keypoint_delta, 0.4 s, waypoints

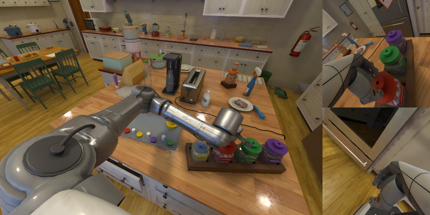R 218 1130 -328, 0 100 1, -23 0 -97, 30, tips 15 28 134, 25 74 135, 6 74 135, -11 74 131. L 320 516 354, -1 100 1, -78 0 -62, 30, tips 15 -27 134, 26 -75 136, 6 -73 135, -11 -43 68. Base. Head 35 40. Camera 1601, 0 64 76, 100 0 0

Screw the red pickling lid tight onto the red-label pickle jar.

R500500500498500496500500505t500500500i500500500 L499502501504500534497500464t504461484i497524492m500520492r500499495 B500500500
